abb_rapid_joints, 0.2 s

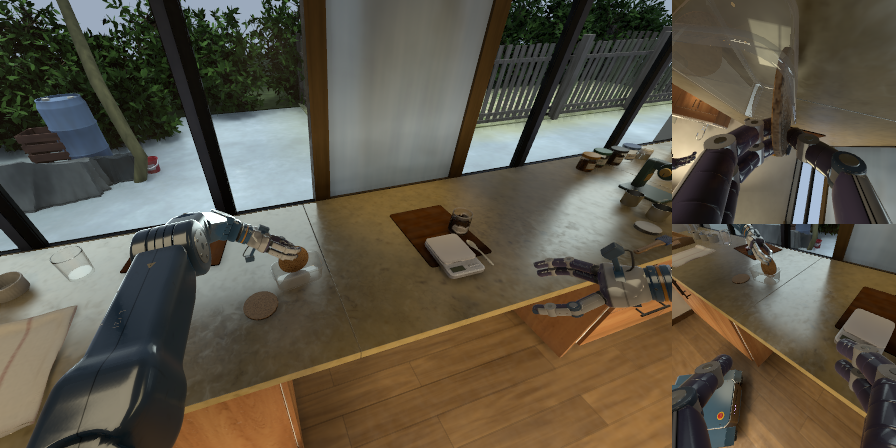R joints 120 14 56 50 -77 -26, 688 -156 231, 6 82 -57, 100 -7 0, 105, tips 0 -62 145, 12 60 146, -12 60 146. L joints 98 42 39 55 -73 163, 671 467 88, 51 -66 -55, 70 69 -18, 3, tips 0 11 146, 12 -10 147, -12 -10 147. Torso joints 806. Camera 158 40 682, 70 38 -60, 47 -88 -1
T_ROB_R: MoveAbsJ [119.6,13.5,56.3,49.7,-77.5,-26.1], vmax, fine, tool0;
T_ROB_R: g_MoveTo 104.8;
T_ROB_R: Set_thumb [0.0,-61.6,145.5];
T_ROB_R: Set_index [11.5,60.2,146.2];
T_ROB_R: Set_middle [-11.5,60.4,146.2];
T_ROB_L: MoveAbsJ [98.4,42.5,39.1,55.1,-73.2,163.3], vmax, fine, tool0;
T_ROB_L: g_MoveTo 3.2;
T_ROB_L: Set_thumb [0.0,10.5,146.3];
T_ROB_L: Set_index [11.5,-9.9,147.1];
T_ROB_L: Set_middle [-11.5,-9.7,147.3];
Set_torso [805.6];

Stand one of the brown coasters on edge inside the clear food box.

T_ROB_R: MoveAbsJ [119.5,13.5,56.2,49.7,-77.5,-26.0], vmax, fine, tool0;
T_ROB_R: g_MoveTo 105.0;
T_ROB_R: Set_thumb [0.0,-61.9,144.8];
T_ROB_R: Set_index [11.5,60.2,146.1];
T_ROB_R: Set_middle [-11.5,60.5,146.1];
T_ROB_L: MoveAbsJ [98.3,42.5,39.0,55.1,-73.2,163.3], vmax, fine, tool0;
T_ROB_L: g_MoveTo 11.1;
T_ROB_L: Set_thumb [0.0,15.5,146.3];
T_ROB_L: Set_index [11.5,-14.9,147.1];
T_ROB_L: Set_middle [-11.5,-14.7,147.3];
